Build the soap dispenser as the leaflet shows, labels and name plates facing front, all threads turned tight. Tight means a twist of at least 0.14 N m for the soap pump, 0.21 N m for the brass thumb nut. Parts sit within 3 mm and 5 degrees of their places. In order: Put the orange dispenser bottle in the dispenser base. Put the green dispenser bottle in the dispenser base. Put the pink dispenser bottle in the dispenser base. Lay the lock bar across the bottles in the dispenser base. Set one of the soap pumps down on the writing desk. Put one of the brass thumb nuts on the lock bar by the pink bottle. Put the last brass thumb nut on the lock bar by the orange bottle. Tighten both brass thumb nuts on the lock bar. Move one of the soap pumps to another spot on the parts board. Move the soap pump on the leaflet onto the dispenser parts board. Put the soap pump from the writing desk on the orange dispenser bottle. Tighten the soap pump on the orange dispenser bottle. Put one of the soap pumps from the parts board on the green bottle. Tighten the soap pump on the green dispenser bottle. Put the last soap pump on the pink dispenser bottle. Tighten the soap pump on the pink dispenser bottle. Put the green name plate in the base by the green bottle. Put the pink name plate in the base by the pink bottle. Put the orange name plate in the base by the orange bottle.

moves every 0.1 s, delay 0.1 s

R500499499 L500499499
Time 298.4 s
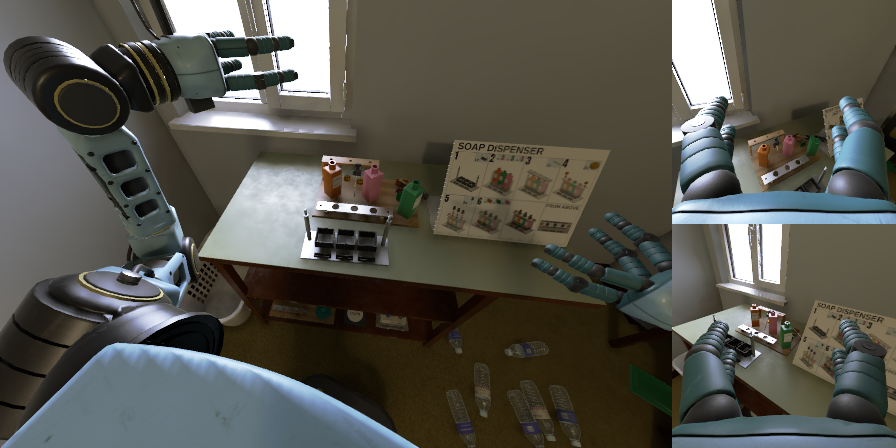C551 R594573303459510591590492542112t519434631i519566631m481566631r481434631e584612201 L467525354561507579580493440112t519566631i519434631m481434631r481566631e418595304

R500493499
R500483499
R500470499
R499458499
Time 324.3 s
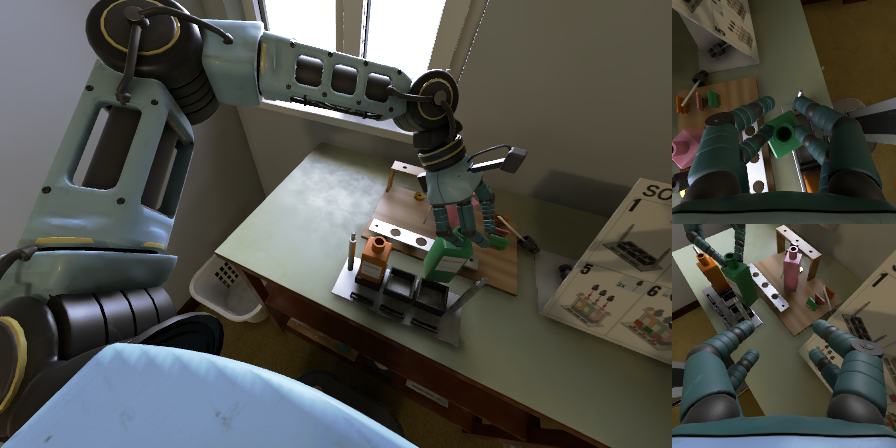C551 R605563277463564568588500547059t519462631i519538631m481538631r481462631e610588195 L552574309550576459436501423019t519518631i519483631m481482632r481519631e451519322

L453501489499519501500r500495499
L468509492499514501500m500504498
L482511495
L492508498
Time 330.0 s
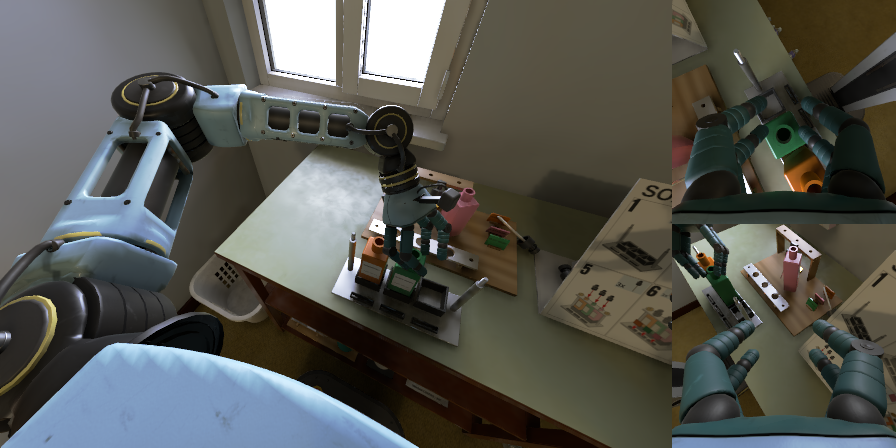C551 R605563277464564568588500547059t519462631i519538631m481538631r481462631e610588195 L536586304537579451420500440034t519526631i519475631m481474631r481525631e440537327

hold
Re502500501 L499498500t500504500i500496500m500497500r500504500e505543501
L497489503e503534500
L495481508t500503500e502517500
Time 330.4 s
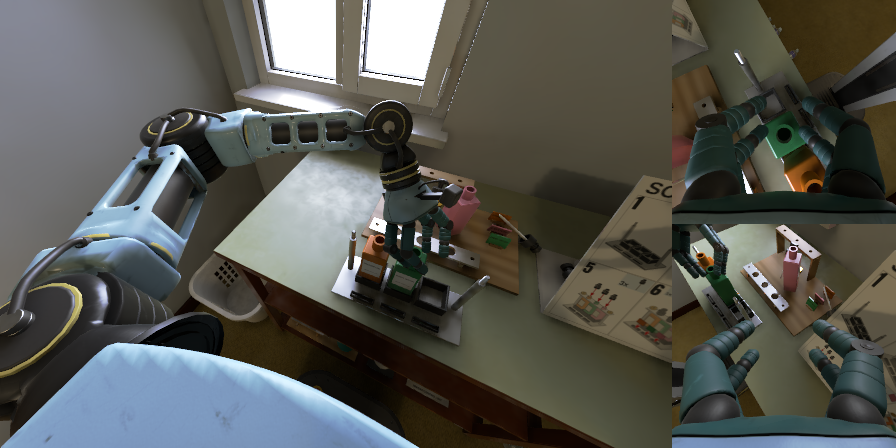C551 R605562277464564568588500547059t519462631i519538631m481538631r481462631e611587195 L536584304537579451420500440038t519527631i519473631m481473631r481526631e440549329

L497475514500493499500
L502475517500484499500
L511482521500472500500
L519492524500462500500
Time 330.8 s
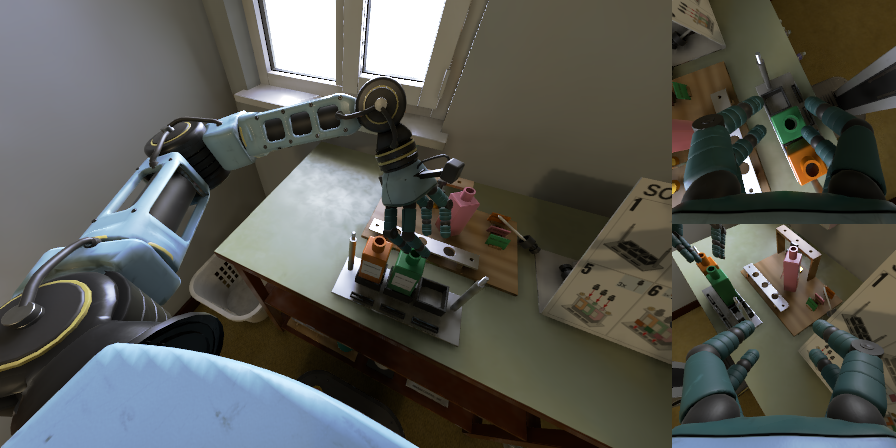C551 R605563277464564568588500547059t519462631i519538631m481538631r481462631e610588195 L536577309543579456428500431042t519529631i519471631m481471631r481529631e439553329

L524498525500456499500
L526500525500453498500
L527501525500453498500
L528500525500453498500
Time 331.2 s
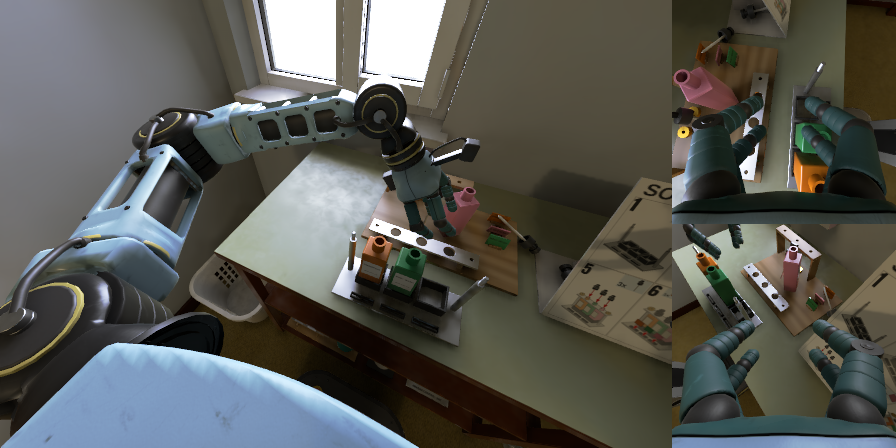C551 R605563277464564568588500547059t519462631i519538631m481538631r481462631e610588195 L545576319560579483474500404042t519529631i519471631m481471631r481529631e437549328

L529500525501453498500
L529500525501453498500
L529500525502453498500
L530500525502452498500
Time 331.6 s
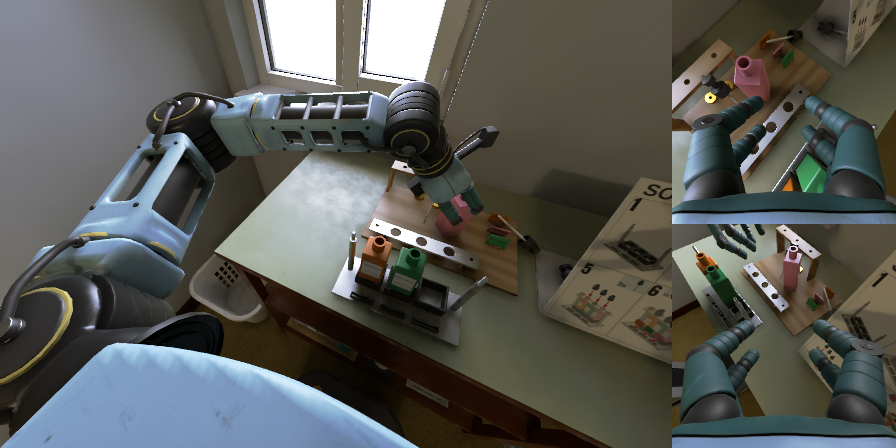C551 R605563277464564568588500547059t519462631i519538631m481538631r481462631e610588195 L556577330560578518531499405042t519529631i519471631m481471631r481529631e446543329

L530500525502452499500
L530500525502453499500
L528501523502456499500
L525500521502460499500
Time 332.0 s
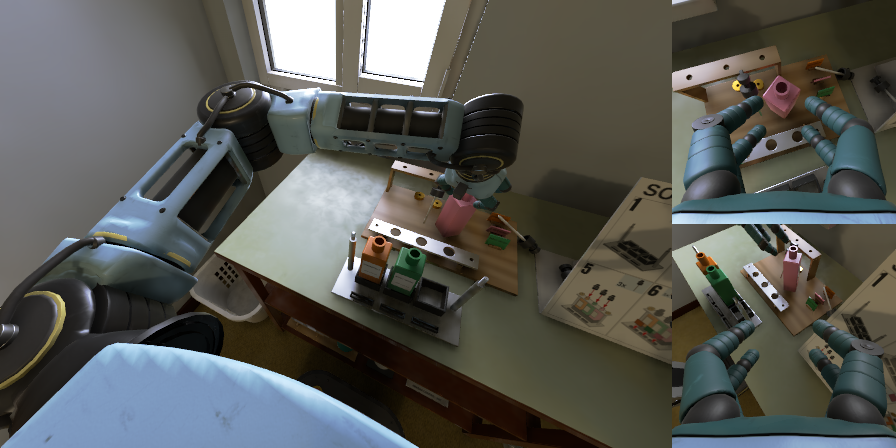C551 R605563277464564568588500547059t519462631i519538631m481538631r481462631e610588195 L566577340540578549578500437042t519529631i519471631m481471631r481529631e466538326

L520500516503468499500
L514500512502476499500
L507500506502486500500
hold
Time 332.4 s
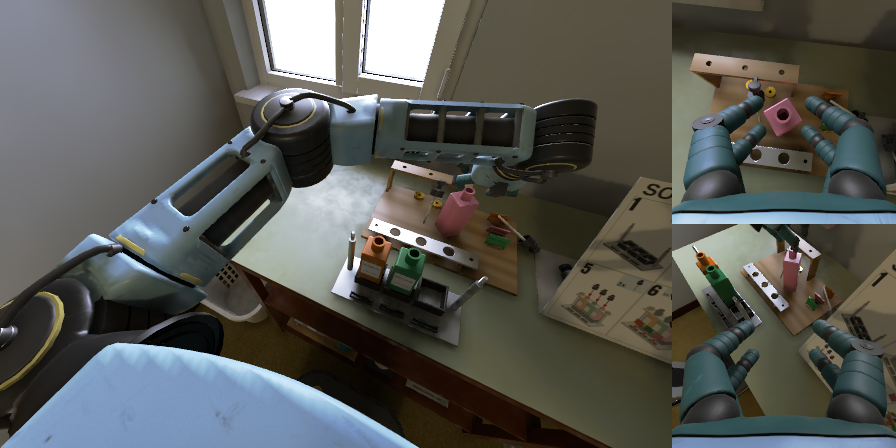C551 R604563277464564568588500547059t519462631i519538631m481538631r481462631e610587195 L573577347519577561596500471042t519529631i519471631m481471631r481529631e484538317

hold
L499499500
hold
hold
L499506503
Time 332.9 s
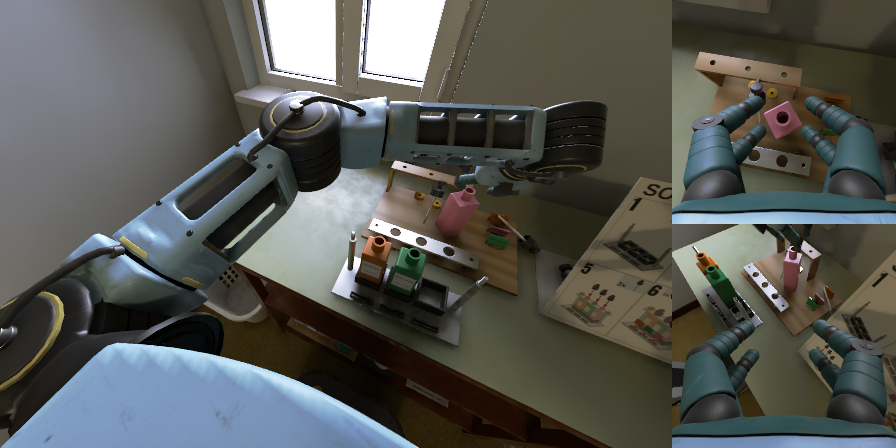C551 R605563277464564568588500547059t519462631i519538631m481538631r481462631e610588195 L573577347517577562596501473042t519529631i519471631m481471631r481529631e488538315

L500512507
L500516511
L501516511
L500514509
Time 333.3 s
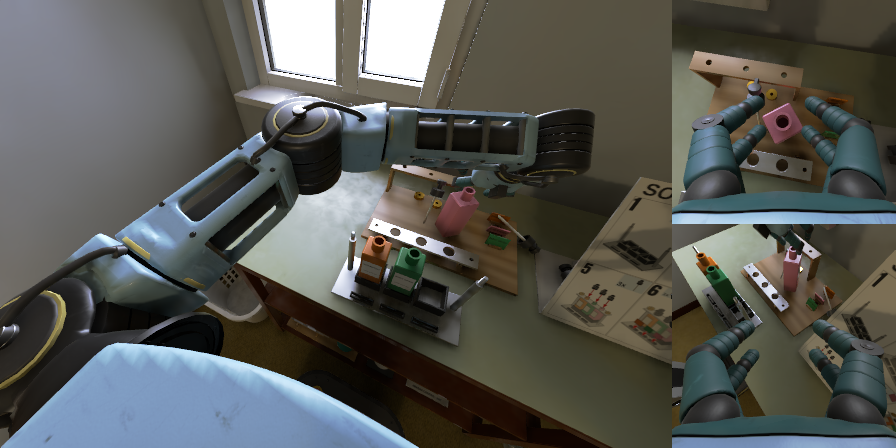C551 R605563277464564568588500547059t519462631i519538631m481538631r481462631e610588195 L574581349517577562596501473042t519529631i519471631m481471631r481529631e488540315

L500510506
L499505503
L499502501
hold
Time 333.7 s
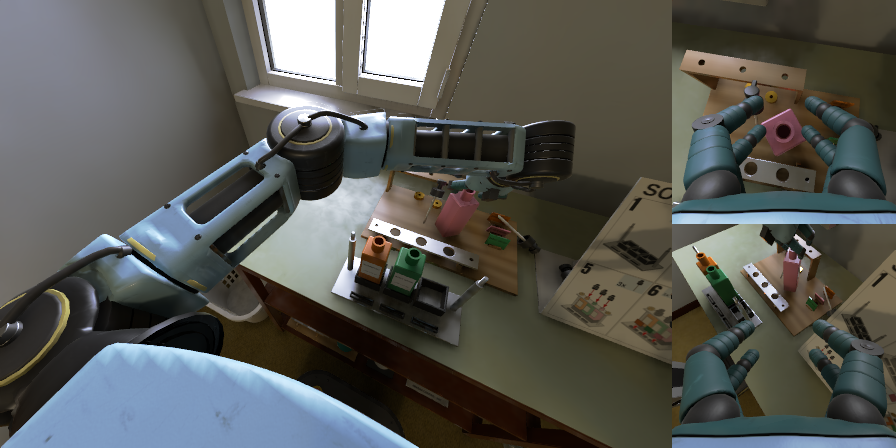C551 R605563277464564568588500547059t519462631i519538631m481538631r481462631e610588195 L574585352517577562596501473042t519529631i519471631m481471631r481529631e488542315

hold
hold
Lt500488500i500512500m500511500r500489500
Lt500497500i500505499m500505499r500496500
Lt500497500i500504500m500504500r500497500
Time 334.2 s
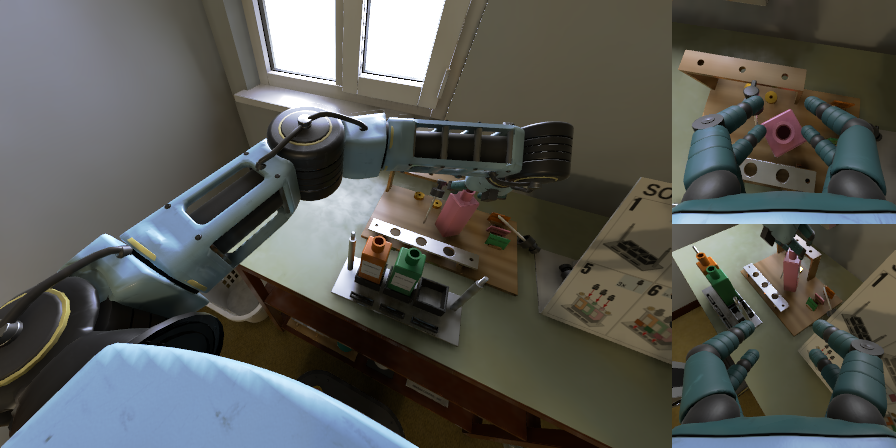C551 R605563277464564568588500547059t519462631i519538631m481538631r481462631e610588195 L574585352517577562596501473038t519527631i519473631m481473631r481527631e488542315

Lt500495500i500505500m500505500r500496500
Lt500495500i500504500m500504500
Lt500495500i500505500m500505500
Lt500499500i500502500m500502500r500499500
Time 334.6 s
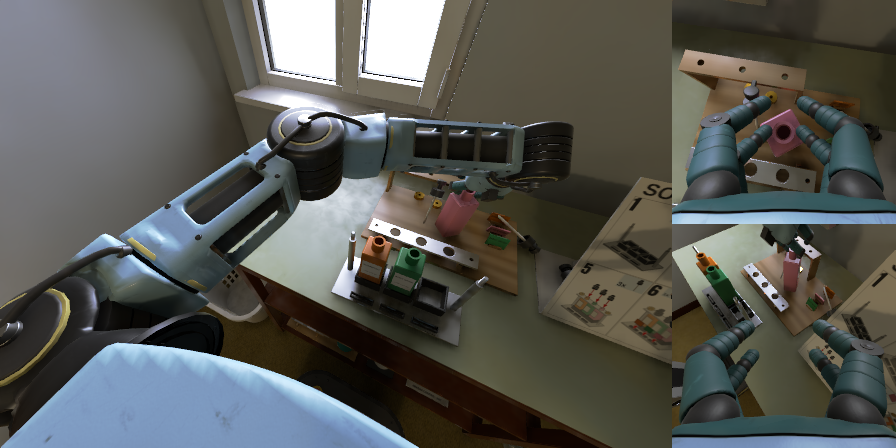C551 R605563277464564568588500547059t519462631i519538631m481538631r481462631e610588195 L574585352517577562596501473024t519520631i519480631m481480631r481521631e488542315

Lt500496498i500506498m500506498r500495498
L499493499t500493497i500510496m500511496r500490496
L499483499t500492497i500511496m500513495r500488496
L497476496500504499500m500512496
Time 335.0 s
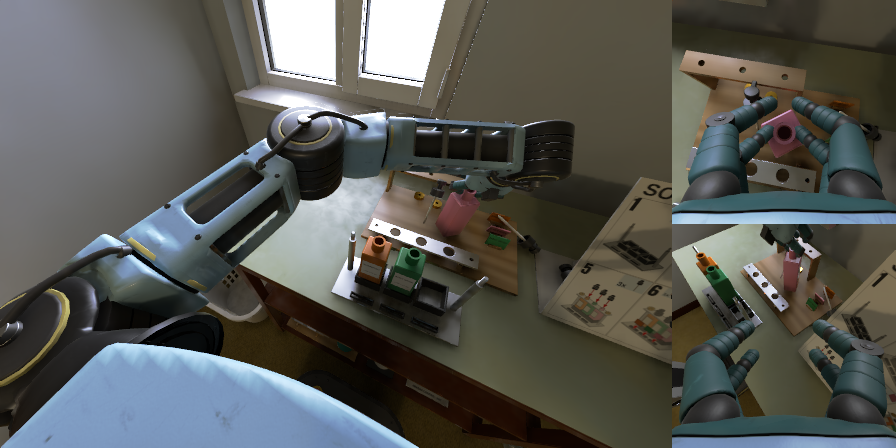C551 R605563277464564568588500547059t519462631i519538631m481538631r481462631e610588195 L574584352517577562596501473010t519514629i519487629m481482630r481519630e488542315

L494475490500511499500t500498500
L489481483500521500500t500507503i500491504m500500501r500499501
L485488476500529500500t500507503i500490504
L483494472500534500500r500498501
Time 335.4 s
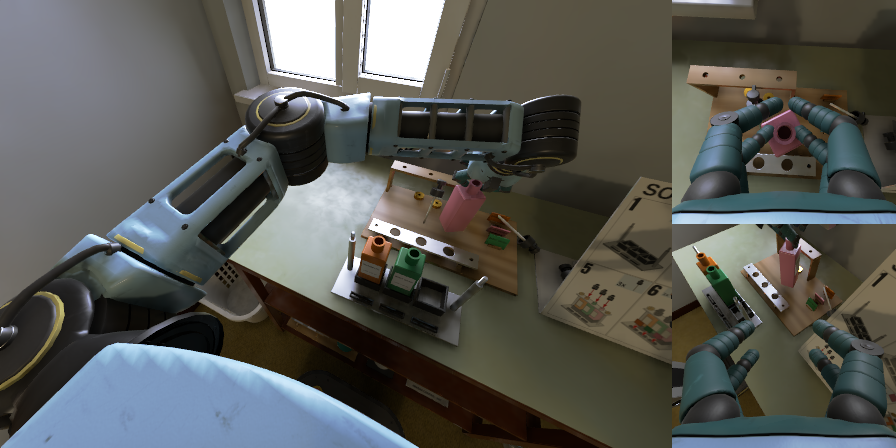C551 R604563277463564568588500547059t519462631i519538631m481538631r481462631e610588195 L573577348527576559591500458009t519514630i519489629m481482631r481520631e483538318

L483497470500536500500
L483497469499537501500r500496500
L484498469499537501500
L484497469499537500500m500503499
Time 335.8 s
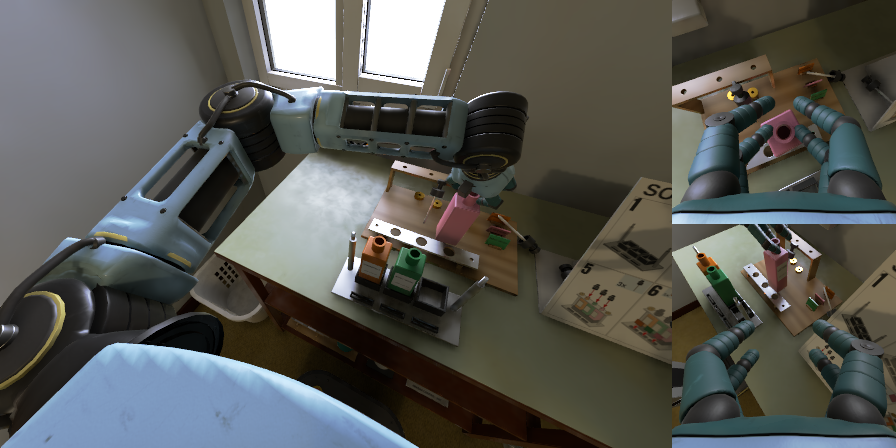C551 R605563277463564568588500547059t519462631i519538631m481538631r481462631e610588195 L568575337549576542564501423018t519517631i519483631m481480632r481519632e467538325

L484498470499538500500r500496499
L484497470499538500500m500504499
L484497470499538500500
L484497470499538500500m500505499
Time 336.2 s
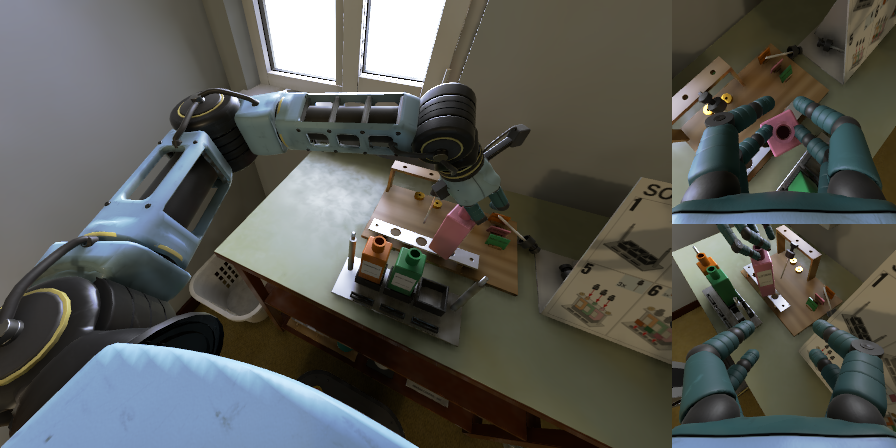C551 R605563277463564568588500547059t519462631i519538631m481538631r481462631e610588195 L563575326563576515523501403018t519517631i519483631m481481632r481519632e455542328

L485497470500538500500e487511502
L485498470500538500500m500505498r500495498
L486498469499537500500m500505498
L486497469499537500500
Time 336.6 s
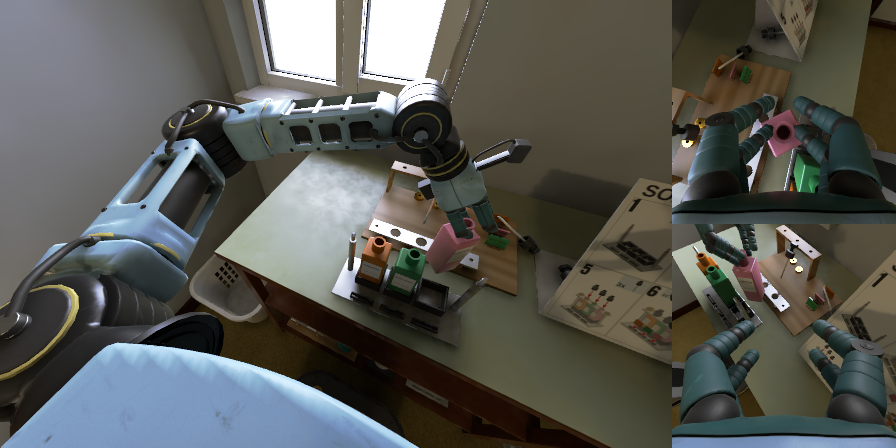C551 R605563277463564568588500547059t519462631i519538631m481538631r481462631e610588195 L558574314563577486477501403018t519517631i519483631m481481632r481518632e449546329

L486497469499538500500m500506498r500495498
L486498471499537500500
L488499473499534500500
L490503479499527500500
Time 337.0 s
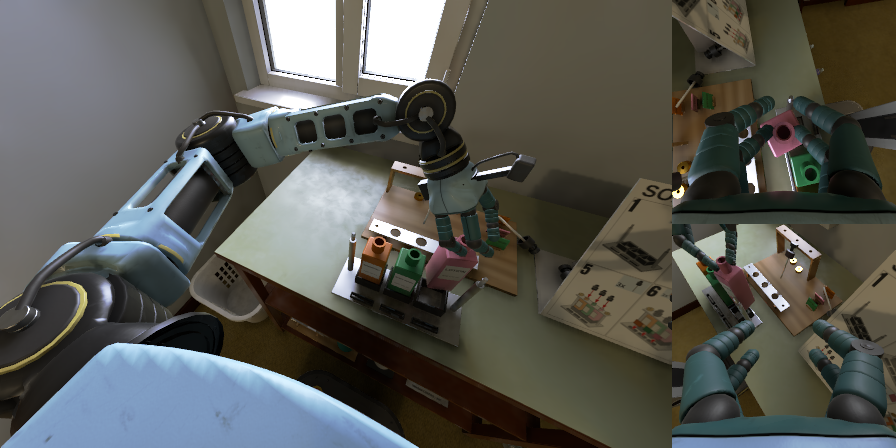C551 R605563277464564568588500547059t519462631i519538631m481538631r481462631e610588195 L553574303550577460437501423018t519517631i519483631m481481631r481518631e451550329

L493508485499518500500m500506498r500494498
L495510491500509500500m500507498
L497506496500504500500
hold
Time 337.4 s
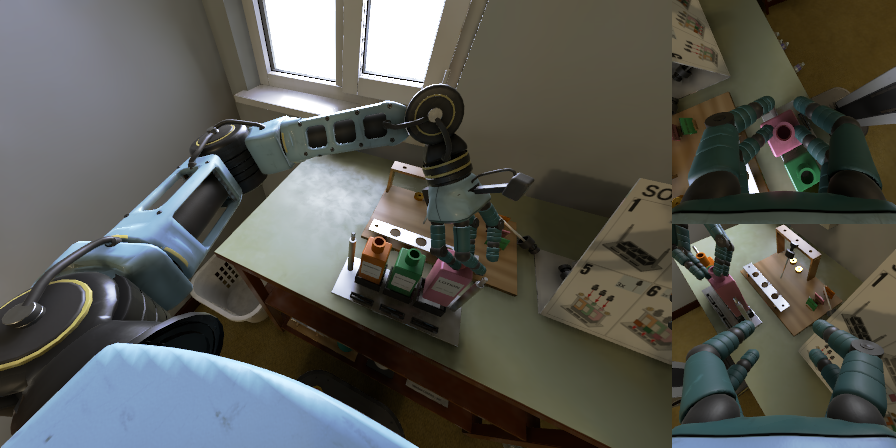C551 R605563277464564568588500547059t519462631i519538631m481538631r481462631e610588195 L551576298541576450422501437018t519517631i519483631m481481631r481518631e455554329

hold
L499500500
Lr500493498
Lm500508498
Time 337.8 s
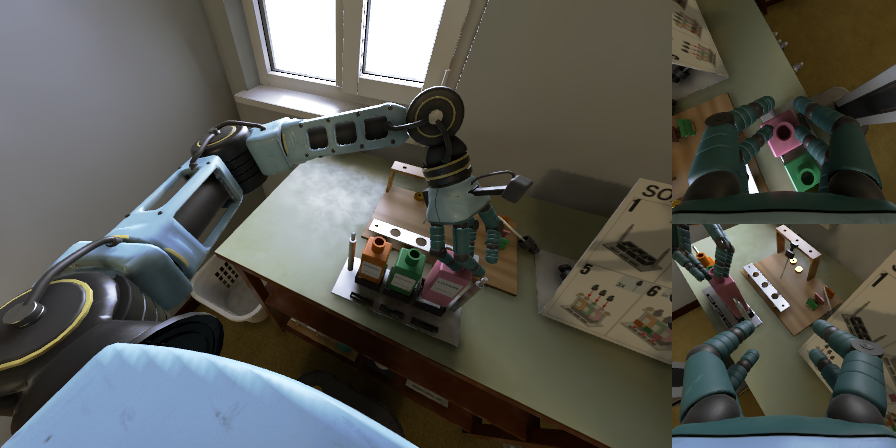C551 R605563277464564568588500547059t519462631i519538631m481538631r481462631e610588195 L551577298540576449421500438018t519517631i519483631m481481631r481518631e455554329

hold
L499501499500499500500
L499505500
L499508500500499500500
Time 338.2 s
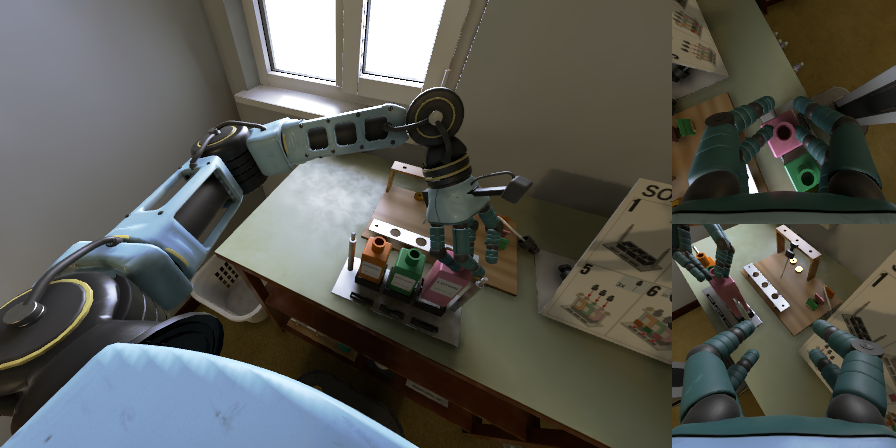C551 R605563277464564568588500547059t519462631i519538631m481538631r481462631e610588195 L551577298541576450422500438018t519517631i519483631m481482631r481518631e455554329

L498509500
L498511499
L498513499m500509497r500492497
L499515499
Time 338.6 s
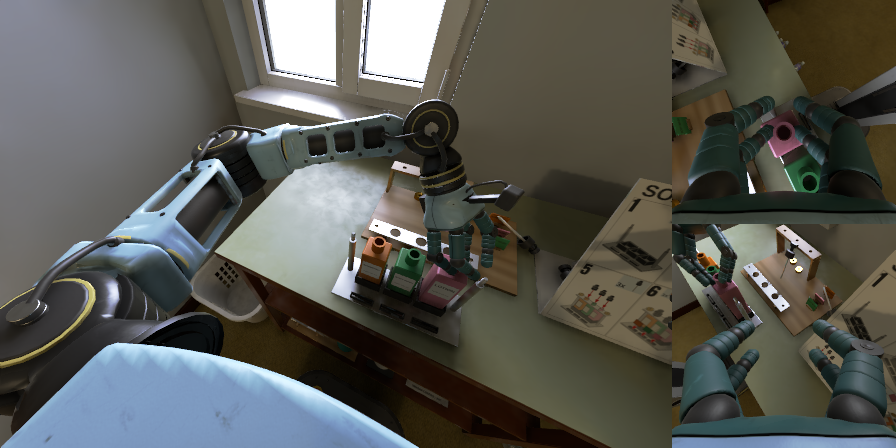C551 R605563277464564568588500547059t519462631i519538631m481538631r481462631e610588195 L551581298541576450422500437018t519517631i519483631m481482631r481518631e454556329

L499515500
L499510500
hold
L498501499
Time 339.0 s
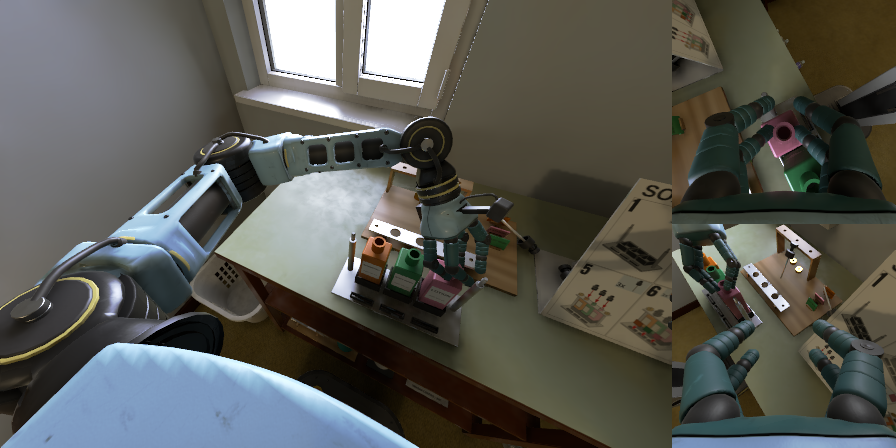C551 R605563277464564568588500547059t519462631i519538631m481538631r481462631e610588195 L551586298541576450422500437018t519517631i519483631m481482631r481518631e454558328

Lr500491498
hold
Lt500503500i500497500m500507497r500494498
Lt500508500i500492500m500500498r500500498
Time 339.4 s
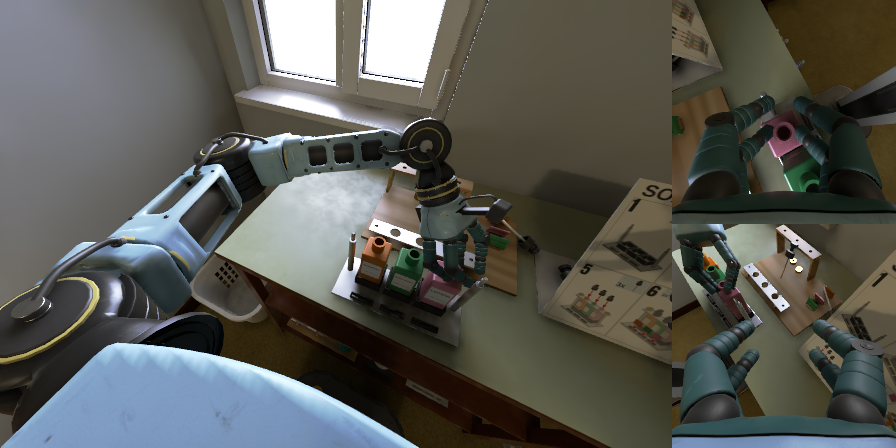C551 R605563277464564568588500547059t519462631i519538631m481538631r481462631e610588195 L551586298541576450422500437018t519517631i519483631m481482631r481518631e454558329

Lm500499498r500502498
Lm500498498r500502498
Lm500497499r500503499
Lm500496501r500504501
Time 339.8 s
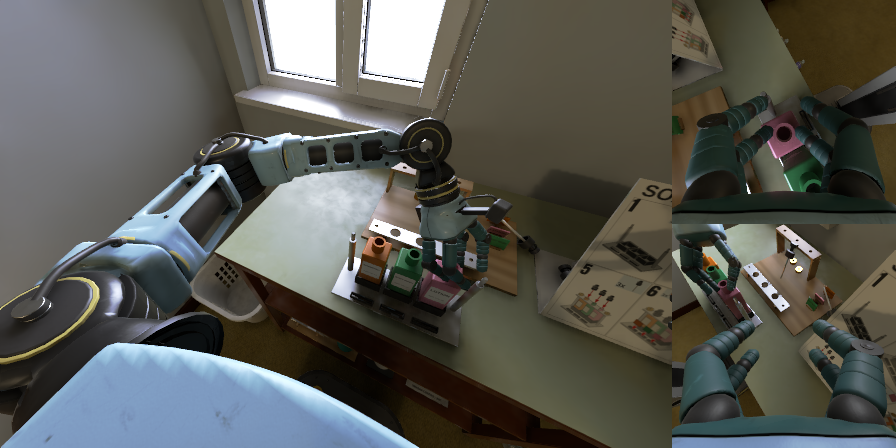C551 R605563277464564568588500547059t519462631i519538631m481538631r481462631e610588195 L551586298541576450422500437033t519525631i519475631m481480629r481520630e454558329

Lm500495502r500504502
hold
Lr500502501
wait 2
L496491503t500505500i500495500m500495500r500505500
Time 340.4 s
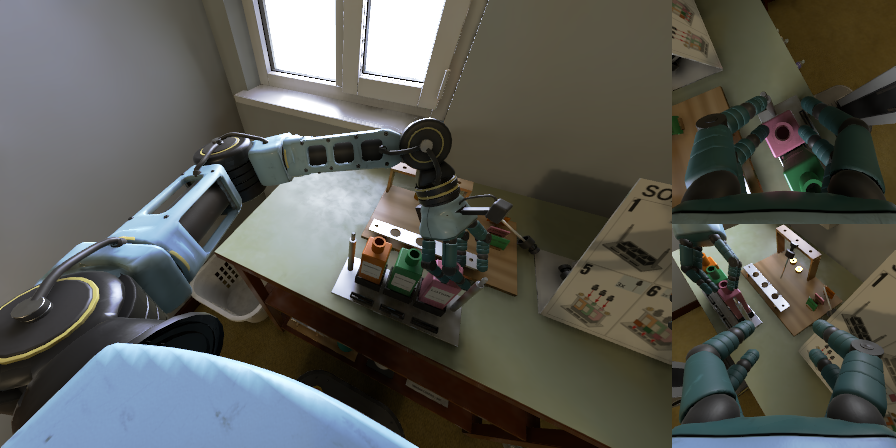C551 R605563277464564568588500547059t519462631i519538631m481538631r481462631e610588195 L551586298541576450422500437034t519525631i519475631m481475631r481525631e454558329

L494481508500499500500
L491473517503497503500
L490472527506494507500e500473502
L491480539512489514500
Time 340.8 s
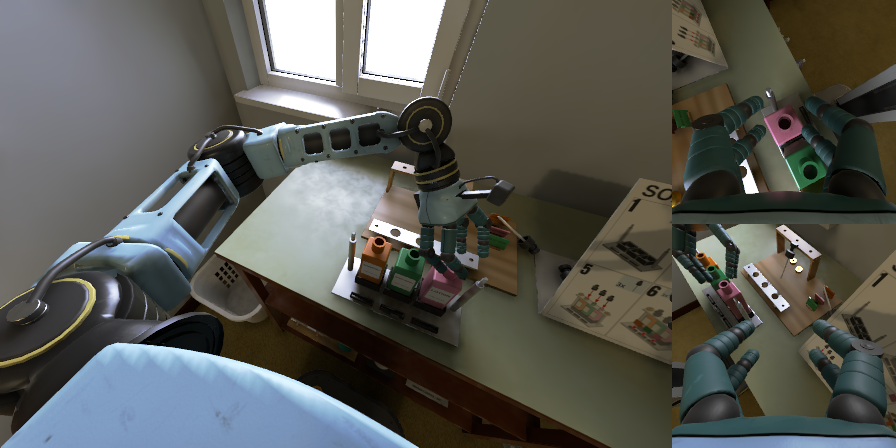C551 R605563277464564568588500547059t519462631i519538631m481538631r481462631e610588195 L549579302540578452424500436043t519530631i519471631m481471631r481529631e453556329

L493489549516484520500
L494497554520481524500
L495504554520481525500
L496519545517484521500
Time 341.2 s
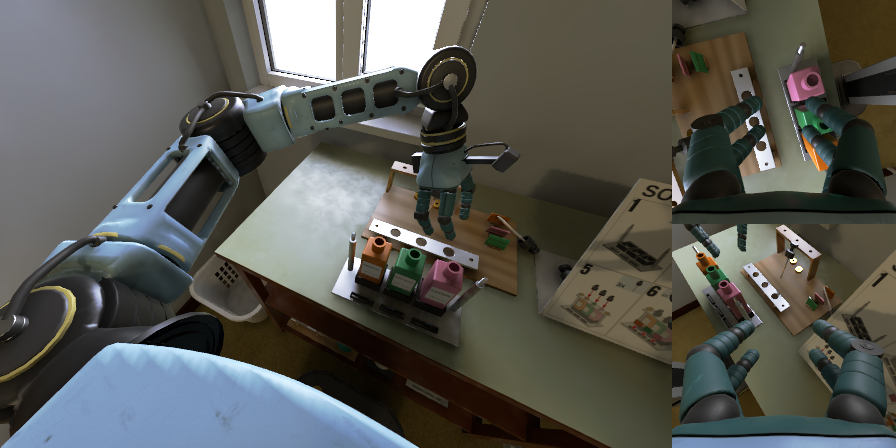C551 R605563277464564568588500547059t519462631i519538631m481538631r481462631e610588195 L547576320526593474438496422044t519530631i519470631m481470631r481530631e457544328

L497536534513488515500
L497549525511492511500
L497554521509493509500
L497552518508494508500
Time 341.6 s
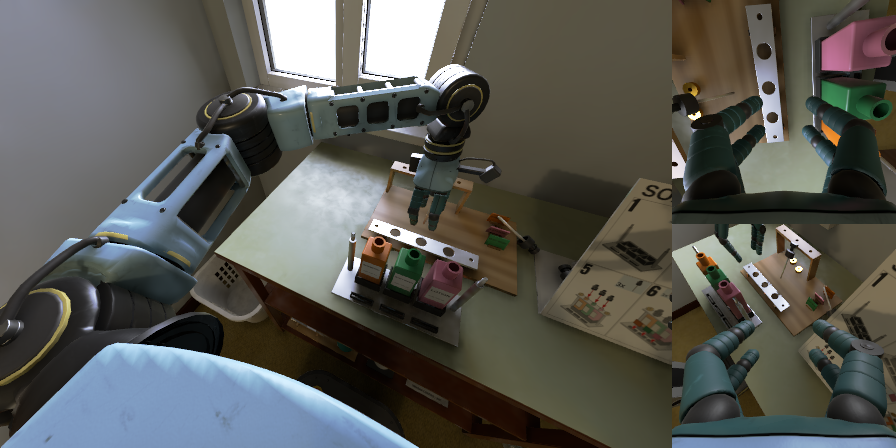C551 R605563277464564568588500547059t519462631i519538631m481538631r481462631e610588195 L545589333509599491450497413044t519530631i519470631m481470631r481530631e464541327

L498546515507495507500
L498537512505496505500
L498527508504497503500
L498516504
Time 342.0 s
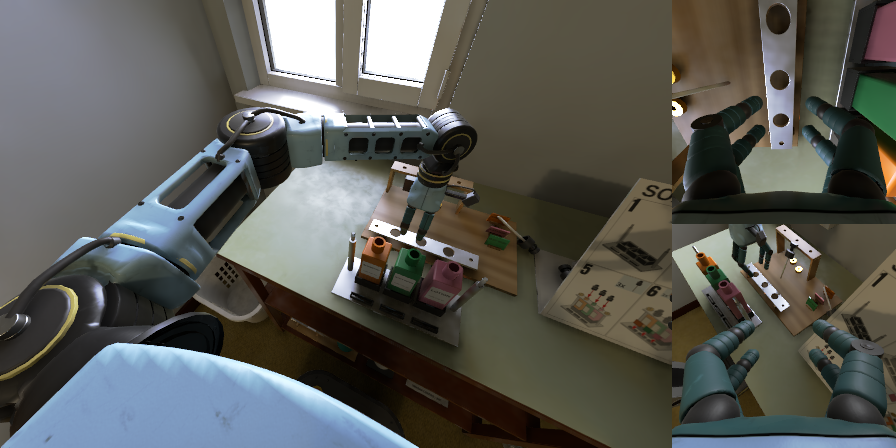C551 R605563277464564568588500547059t519462631i519538631m481538631r481462631e610588195 L544605338501600498456499410044t519530631i519470631m481470631r481530631e468547326

hold
L499502500501500500500
hold
hold
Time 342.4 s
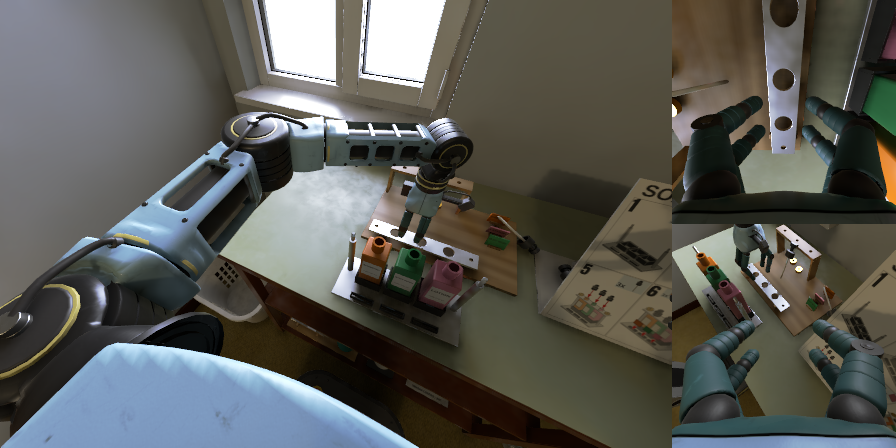C551 R605563277464564568588500547059t519462631i519538631m481538631r481462631e610588195 L544608339500600500457500410044t519530631i519470631m481470631r481530631e469548326

L499506499t500506500i500494500m500494500r500506500
L499513499t500507500i500493500m500493500r500507500
L499518500
L500519500
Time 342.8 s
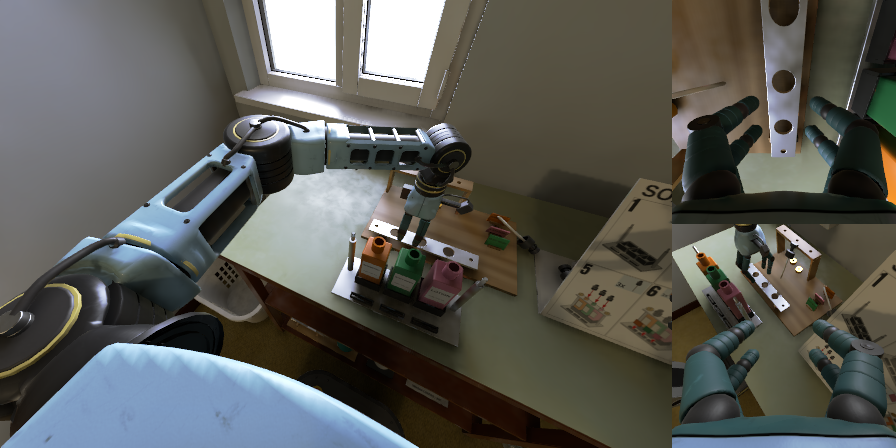C551 R605563277464564568588500547059t519462631i519538631m481538631r481462631e610588195 L544611339500600500457500410054t519536631i519465631m481465631r481534631e469549326

L499518500
L499515499
L499509499
hold
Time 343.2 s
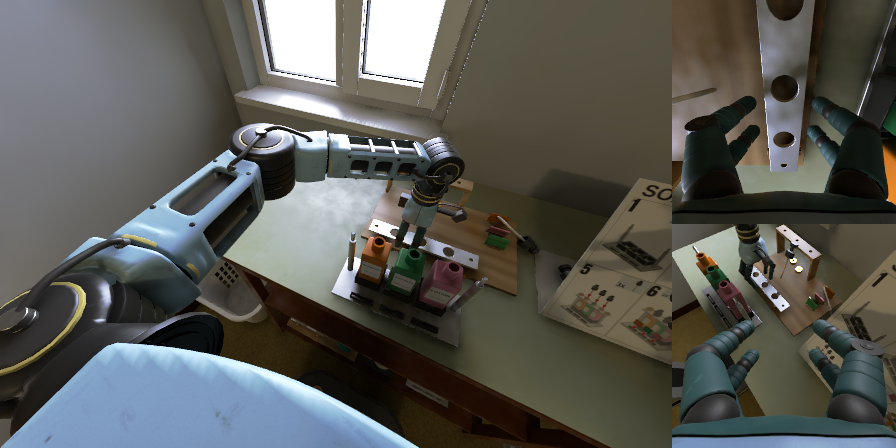C551 R605563277464564568588500547059t519462631i519538631m481538631r481462631e610588195 L545617339500600500457500410057t519537631i519463631m481464631r481536631e469552326

hold
hold
Lt500495500i500505500m500505500r500495500
hold
Lt500495500i500505500m500505500r500495500
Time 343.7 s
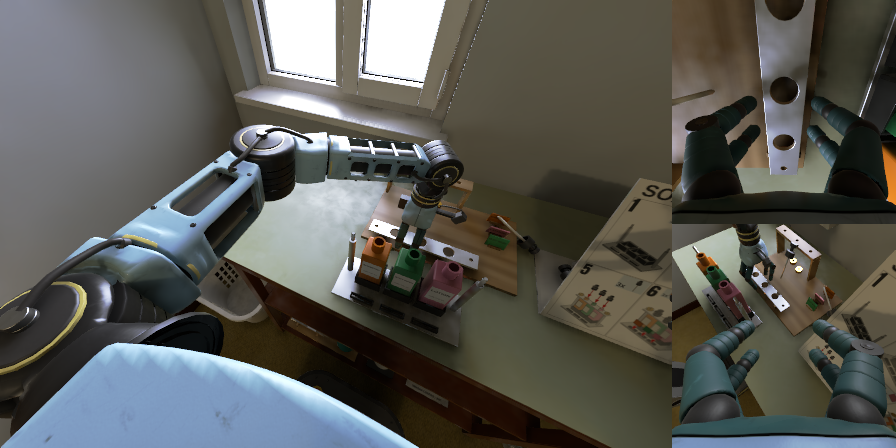C551 R605563277464564568588500547059t519462631i519538631m481538631r481462631e610588195 L545618339500600500457500410053t519535631i519465631m481465631r481535631e469553326

Lt500495500i500505500m500505500r500495500
Lt500495500i500505500m500505500r500495500
Lt500495500i500505500m500505500r500495500
Lt500495500i500505500m500505500r500495500
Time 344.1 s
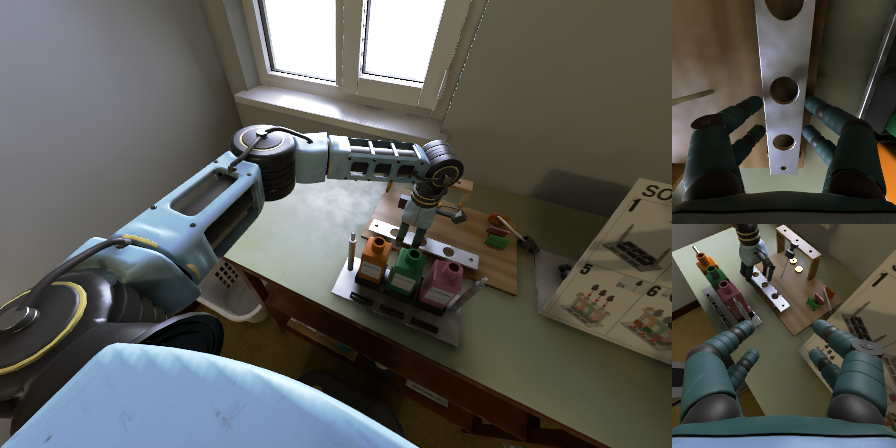C551 R605563277464564568588500547059t519462631i519538631m481538631r481462631e610588195 L545618339500600500457500410042t519529631i519471631m481471631r481529631e469553326

Lt500499500i500505500m500505500r500494500
Lt500496499i500506499m500506499r500494499
Lt500490497i500515495m500516495r500484495
Lt500484495i500524492m500524492r500476491
Lt500483495i500525491m500525491r500475491
Lt500484495
hold
L499497500
L499488500
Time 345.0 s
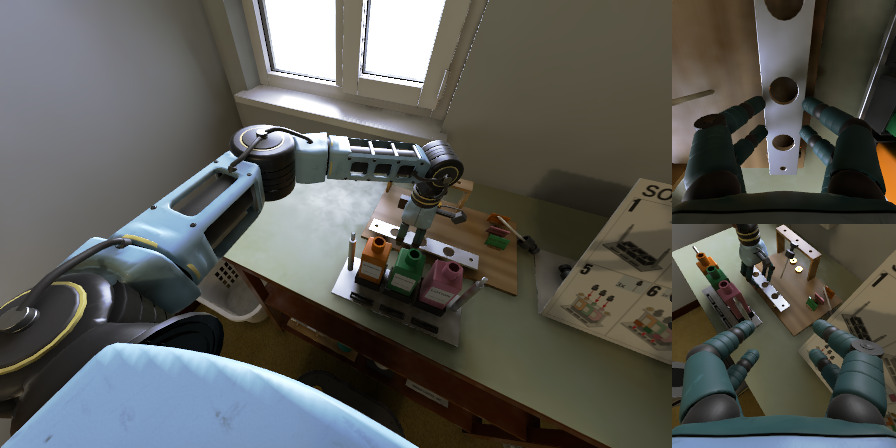C551 R605563277464564568588500547059t519462631i519538631m481538631r481462631e610588195 L545618339500600500457500410036t519526630i519473631m481474631r481526631e469553326

L498475499
L496462496
L494453492
L491446487e492473501
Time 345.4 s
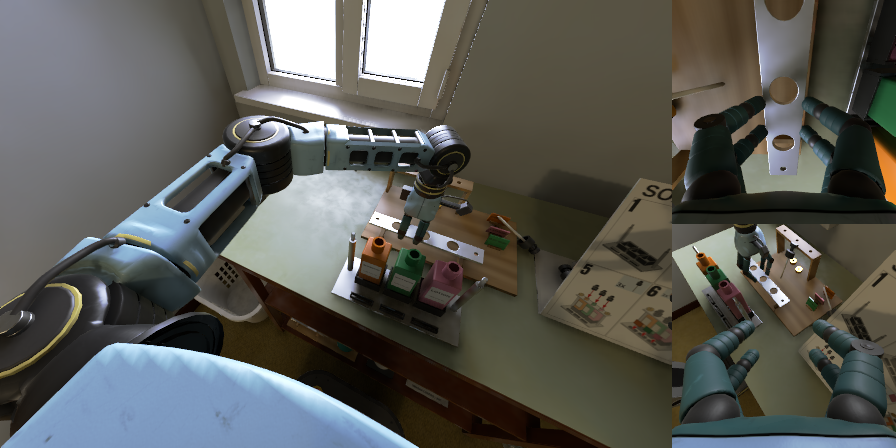C551 R605563277464564568588500547059t519462631i519538631m481538631r481462631e610588195 L544608338500600500457500410036t519526630i519473631m481474631r481526631e468550326

L488441484500499500500e490470500
L486439480
L484442477499499500500
L478459466499498501500
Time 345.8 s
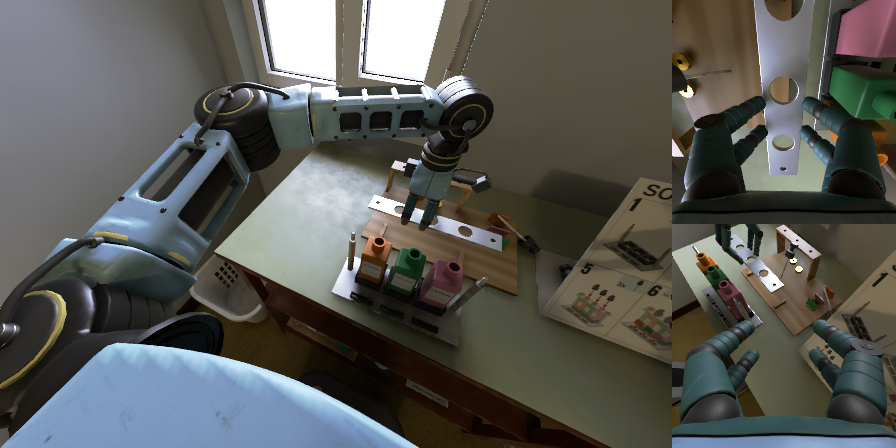C551 R605563277463564568588500547059t519462631i519538631m481538631r481462631e610588195 L540587332501600501457501410036t519526630i519473631m481474631r481526631e464539326

L471477456
L467491451499498501500
L468498453499498500500
L476506465
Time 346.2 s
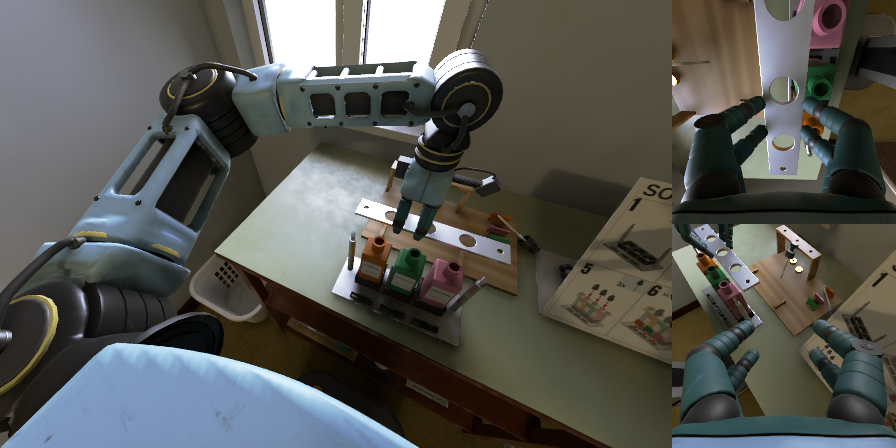C551 R605563277463564568588500547059t519462631i519538631m481538631r481462631e610588195 L531579317501600501459501409036t519526630i519473631m481474631r481526631e457534327

L485512478
L492511490
L496506496
hold
